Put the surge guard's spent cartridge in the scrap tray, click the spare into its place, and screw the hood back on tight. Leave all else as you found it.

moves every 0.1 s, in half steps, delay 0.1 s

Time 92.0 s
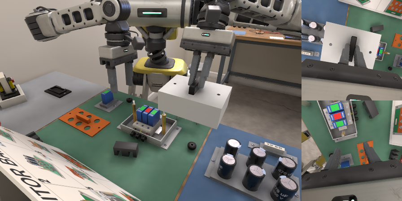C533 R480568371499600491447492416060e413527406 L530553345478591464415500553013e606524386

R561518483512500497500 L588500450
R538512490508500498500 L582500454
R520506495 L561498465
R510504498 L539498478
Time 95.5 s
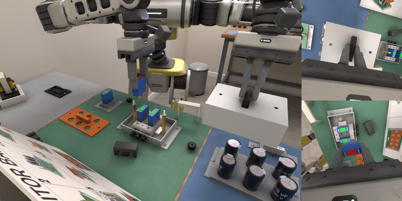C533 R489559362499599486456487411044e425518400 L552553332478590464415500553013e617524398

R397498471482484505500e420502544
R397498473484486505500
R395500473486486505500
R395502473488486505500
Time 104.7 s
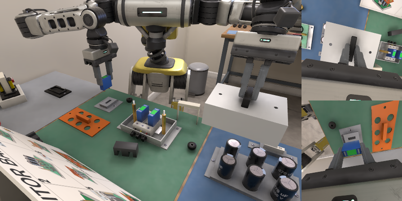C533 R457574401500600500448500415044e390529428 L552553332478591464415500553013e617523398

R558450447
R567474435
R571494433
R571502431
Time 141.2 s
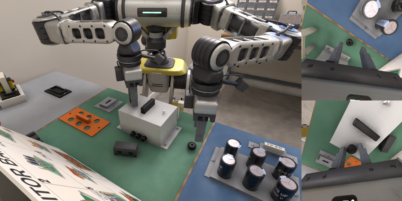C533 R485581372500600500535500406033e420529402 L531586340500600500482500402046e592537379

R500500500500564500500
R500500500500602500500
R500500500500610500500
R500500500500610500500
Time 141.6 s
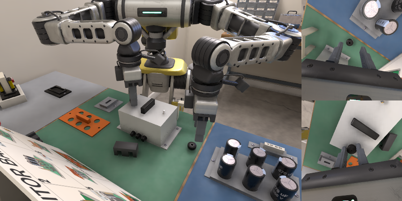C533 R485581372500600500510500400025e420529402 L531586340500600500482500402046e592537379

R500500500500610500500
R500500500500610500500
R500500500500610500500
R500500500500610500500
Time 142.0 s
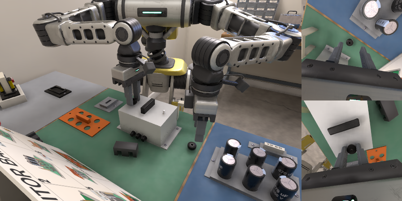C533 R485581372500600500433500425025e420530402 L531586340500600500482500402046e592537379

R500500500500610500500
R500500500500610500500
R498500498500610500500
R498500498498610500500
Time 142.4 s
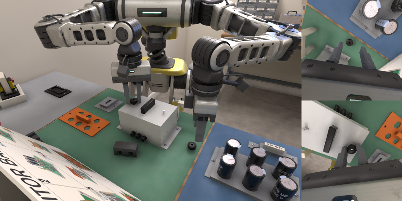C533 R485581372500600500400500499025e420532402 L531586340500600500482500402046e592537379

R498500498498610500500
R498500498498610500500
R498500500498610500500
R498500500498612500500
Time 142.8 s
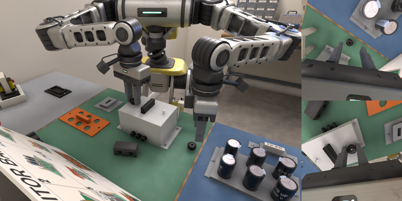C533 R485581372500600500431500572025e421534403 L531586340500600500482500402046e592537379

R498500500500606498500
R498500500500566498500
R498500500500528500500
hold
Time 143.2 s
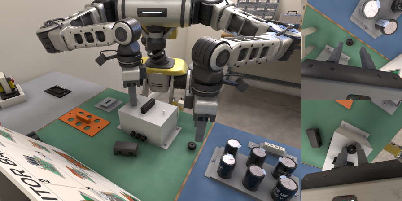C533 R485581372500600500490500599024e420536403 L531586340500600500482500402046e592537379

hold
R500500500500504500518 L494518504
L490540506500500500492
L488554507
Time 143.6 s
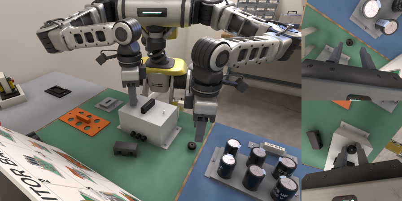C533 R485581372500600500493500600039e420536403 L531587341500600499482499402046e591538379

L490556504
L492546504
R500496500 L498532502
R500478500500496500500 L500520500
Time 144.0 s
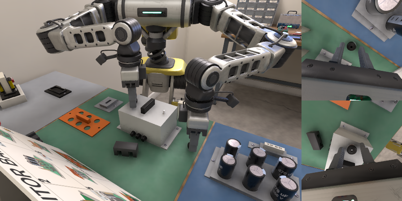C533 R485581372500600500494500600042e420536403 L529598342500600500482500402038e590543380

R500458500498488500500 L500510500500500500462
R494444500494464502500 L500504500
R486438501488438505518e480436503
R472446505486424507500e468438511
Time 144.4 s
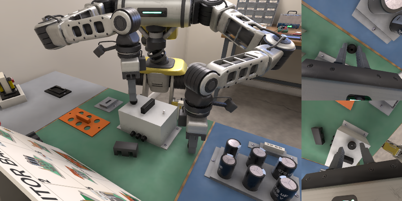C533 R484573372500600497481502598042e420531402 L529601342500600500482500402024e590544380

R456456508486422509500
R440470513486422511500
R429482515487420513500 L500496500
R423486517487420517500 L500480500500502500500
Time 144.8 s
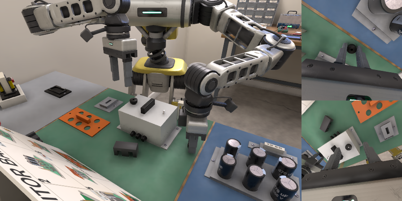C533 R475563374498599486430509571060e410522407 L529601342500600500482500402024e590544380

R423486519487422519500 L500456500
R423486519487424521500 L500430500500504500500
R423488517489424523500 L498412500
R425488517489426525500 L496402504502504500500
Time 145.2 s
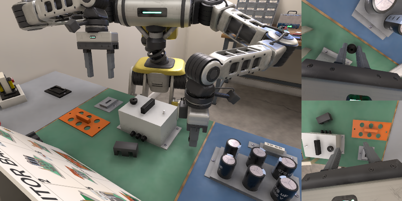C533 R458560378497597474402502519060e395521420 L529592342500600499480499402024e590541379

R429488515489432525500 L488404511502506500500
R444490512491448520500 L465424528500508500500
R464494510495464514500 L444448543500506500500e471466483
R482498505498482508500 L432476551500506500500e463466482
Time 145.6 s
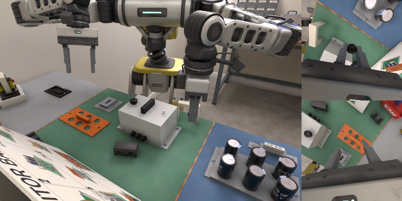C533 R444557381496593465405485471060e385521436 L525573345500600500476500403024e588533377

L432496553
L448504542502504500500
R500500498500500500500 L467504525
L483502513
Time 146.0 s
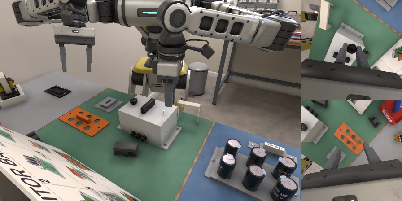C533 R441557382496593464409482464060e383521438 L512570355500600500473500404024e580529373

L490500506
L496500502
hold
hold
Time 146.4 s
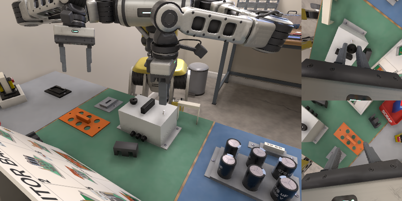C533 R441557382496593463409482464060e383521438 L509570357500600500473500404024e578529373

L500514500500492500500
L500528500498484500500
L500532500498482500500
L502528500500486500500
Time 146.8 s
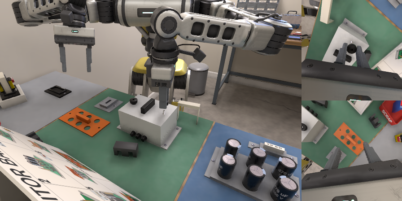C533 R441557382496593463409482464060e383521438 L509574357500600500480500402024e578531373

L500522500500492500500
L500518500500496500500
L500516500
L500514500500506500500
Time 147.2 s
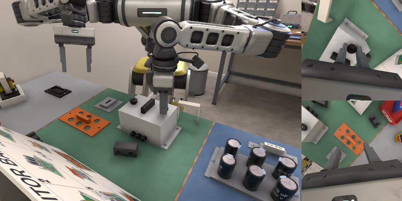C533 R441557382496593463409482464060e383521438 L509579357500600500485500401024e578533373

L500508500500546500500
L500504498500588500500
R500500500 L500504498500608500500
L502504500500612500500
